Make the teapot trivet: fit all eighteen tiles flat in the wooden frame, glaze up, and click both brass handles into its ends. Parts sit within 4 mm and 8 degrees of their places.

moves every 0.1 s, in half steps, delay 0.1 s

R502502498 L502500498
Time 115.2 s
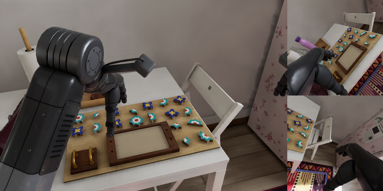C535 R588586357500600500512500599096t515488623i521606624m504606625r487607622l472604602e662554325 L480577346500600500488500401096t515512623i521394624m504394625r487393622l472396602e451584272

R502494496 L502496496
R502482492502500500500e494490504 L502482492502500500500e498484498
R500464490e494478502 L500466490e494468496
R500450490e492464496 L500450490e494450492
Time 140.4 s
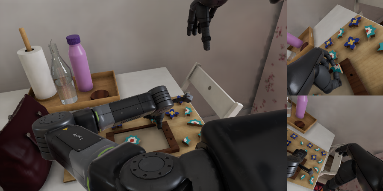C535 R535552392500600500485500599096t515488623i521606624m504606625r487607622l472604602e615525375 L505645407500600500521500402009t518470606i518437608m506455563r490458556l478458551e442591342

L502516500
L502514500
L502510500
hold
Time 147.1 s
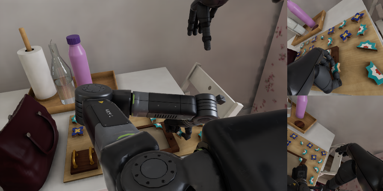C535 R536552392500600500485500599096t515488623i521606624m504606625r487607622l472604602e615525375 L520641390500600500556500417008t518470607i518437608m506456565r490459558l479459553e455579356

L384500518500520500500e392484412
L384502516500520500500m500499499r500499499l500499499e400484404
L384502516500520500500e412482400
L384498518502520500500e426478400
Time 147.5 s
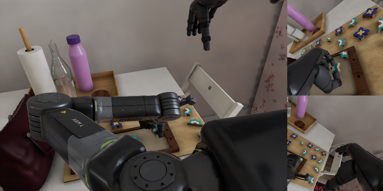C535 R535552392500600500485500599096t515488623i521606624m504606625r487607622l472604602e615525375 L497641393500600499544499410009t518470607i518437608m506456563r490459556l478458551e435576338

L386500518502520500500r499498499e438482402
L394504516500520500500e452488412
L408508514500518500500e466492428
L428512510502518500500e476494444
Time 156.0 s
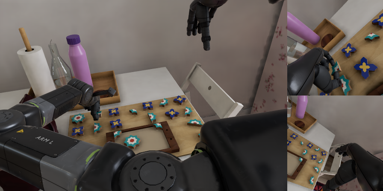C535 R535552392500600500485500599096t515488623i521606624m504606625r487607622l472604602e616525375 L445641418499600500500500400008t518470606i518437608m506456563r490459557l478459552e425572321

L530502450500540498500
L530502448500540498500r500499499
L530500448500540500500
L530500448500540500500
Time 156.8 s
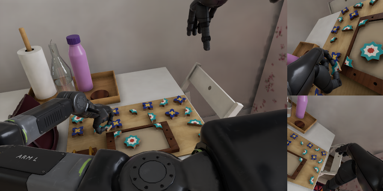C535 R535552392500600500485500599096t515488623i521606624m504606625r487607622l472604602e616525375 L457640398499600500447500415009t518470606i518437608m506455562r490457556l478459551e421573307

L530502450498540500500
L530500450498540500500
L530500450500540498500
L530502448500542498500
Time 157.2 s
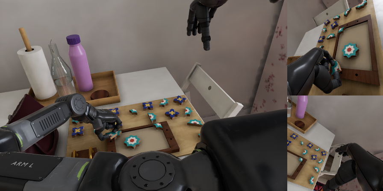C535 R535552392500600500485500599096t515488623i521606624m504606625r487607622l472604602e616525375 L463641388500600500426500433009t518470606i518437608m506455562r490457556l478459551e420573303

L530502448500542500500
L528500450500540500500
L528502454498540500500e498494494
L526508458498540500500e500496504
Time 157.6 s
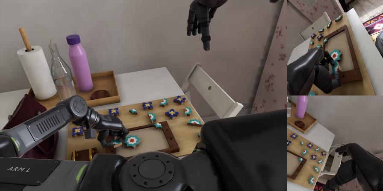C535 R535552392500600500485500599096t515488623i521606624m504606625r487607622l472604602e616525375 L468641378500600500410500457009t518470606i518437608m506455562r490457556l478459551e419574301

L522512468500536500500e502500510
L514514476500530500500
L508512486500522500500
hold
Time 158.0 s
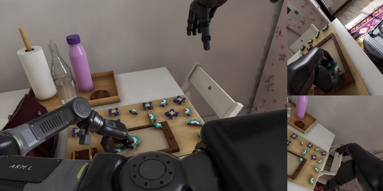C535 R535552392500600500485500599096t515488623i521606624m504606625r487607622l472604602e616525375 L471643373500600500403500477009t518470606i518437608m506455562r490457556l478459551e420574302

hold
hold
L502508500500498498500
L502514502500498496500
L502518502
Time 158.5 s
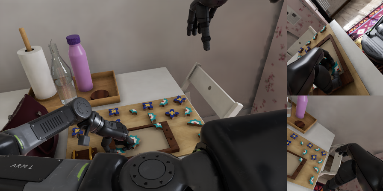C535 R535552392500600500485500599096t515488623i521606624m504606625r487607622l472604602e616525375 L471644373501600500402501478009t518470606i518437608m506455562r490457556l478459551e420574303

L502518500
L502516498
L500512496
L500508498
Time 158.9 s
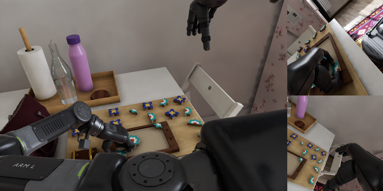C535 R535552392500600500485500599096t515488623i521606624m504606625r487607622l472604602e616525375 L471647374502600500403502478009t518470606i518437608m506455562r490457556l478459551e420576304

L500506498
hold
hold
hold
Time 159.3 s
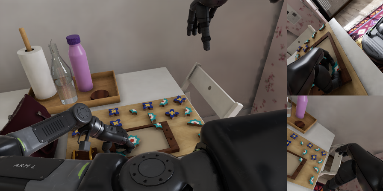C535 R535552392500600500485500599096t515488623i521606624m504606625r487607622l472604602e616525375 L471648374502600500403502478009t518470606i518437608m506455562r490457556l478459551e420576304

Lt500498499i501504498
Lt501500500i500501500
Lt500501500i500499500
Lt500502500i500498500
Lt500503501i500498500
Lt499504501i499497500
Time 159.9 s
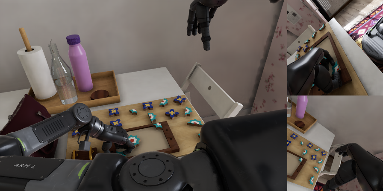C535 R535552392500600500485500599096t515488623i521606624m504606625r487607622l472604602e616525375 L471648374502600500403502478011t518471606i518436608m506455562r490457556l478459551e420576304

Lt499503500i499496500m500500501r500500501l500500501
Lm500501504r500500503
Lm500501505l500501501
Lm500501507r500501504l501503503
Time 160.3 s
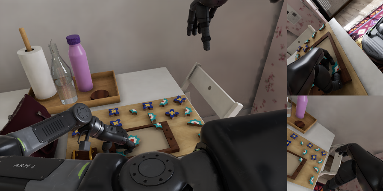C535 R535552392500600500485500599096t515488623i521606624m504606625r487607622l472604602e616525375 L471648374502600500403502478016t517475607i517431608m506456564r490458557l478459552e420576304

L502494498m500500506r499500504l501501503
L502484498m500500505r500502506l500501503
L502476502500494500500m500500503r500502504l500500502
L504476510500484500500m500500502r500501503l500500502
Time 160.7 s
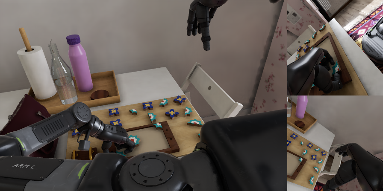C535 R535552392500600500485500599096t515488623i521606624m504606625r487607622l472604602e616525375 L471647373502600500403502478016t517475607i517431608m506456572r490459563l478460555e420575303

L506484524500472500500
L508494538500464500500m500500501r500500501l501500502
L510498550500462502500
L510500558500462502500l500500502
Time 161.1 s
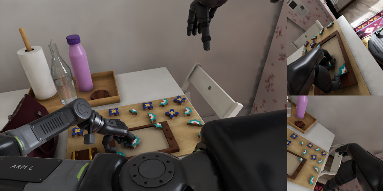C535 R535552392500600500485500599096t515488623i521606624m504606625r487607622l472604602e616525375 L472643379502600500409502458016t517475607i517431608m506457574r490460566l479461558e420575304

L510500560500462502500e508494536
L510502560502460500500l500500501e508492534
L510500558502460500500e510490536
L510502558500460500500
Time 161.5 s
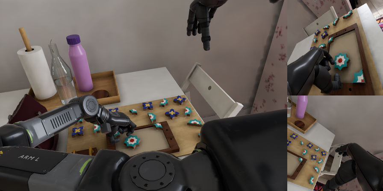C535 R535552392500600500485500599096t515488623i521606624m504606625r487607622l472604602e616525375 L473643392501600500424501435016t517475607i517431608m506457574r490460566l478461559e422574312

L510500560500460502500
L512502558500460502500
L512498558502462502500
L512500558502462500500
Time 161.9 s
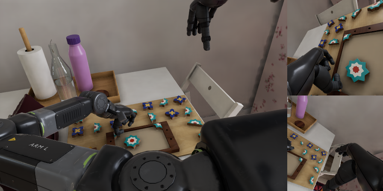C535 R535552392500600500485500599096t515488623i521606624m504606625r487607622l472604602e616525375 L475643402501600500441500419016t517475607i517431608m506457574r490460566l479461560e424573318

L510500560500460500500
L510502560500460500500
L510500560500460502500e530496554
L510500558502460502500
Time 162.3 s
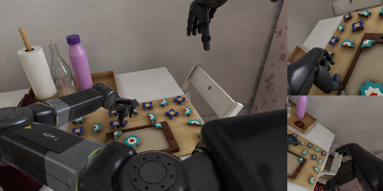C535 R535552392500600500485500599096t515488623i521606624m504606625r487607622l472604602e616525375 L477643416501600500468500405016t517475607i517431608m506457574r490460566l479461560e430573331

L512498560502460502500
L512500560500460500500
L510504554500460500500
L508512548500460500500
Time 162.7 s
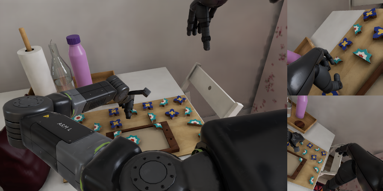C535 R535552392500600500485500599096t515488623i521606624m504606625r487607622l472604602e616525375 L478643427500600500492500400016t517475607i517431608m506457574r490460566l479461560e435574338

L508516536500464502500
L506518526500470502500
L504514514502478502500
hold
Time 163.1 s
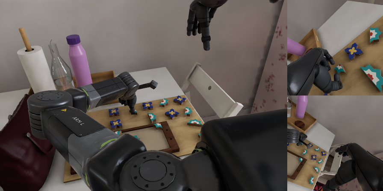C535 R535552392500600500485500599096t515488623i521606624m504606625r487607622l472604602e615525375 L479646436500600499519499402016t517475607i517431608m506457574r490460566l479461560e444577347

hold
hold
hold
L502510498e502496502
L502520498
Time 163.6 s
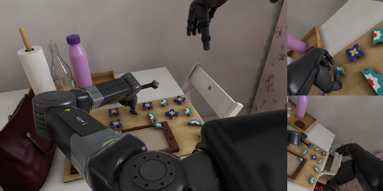C535 R535552392500600500485500599096t515488623i521606624m504606625r487607622l472604602e615525375 L479647436500600500522500402016t517475607i517431608m506457574r490460566l479461560e444577347

L502524498
L502520498
L502512498500500500500
hold
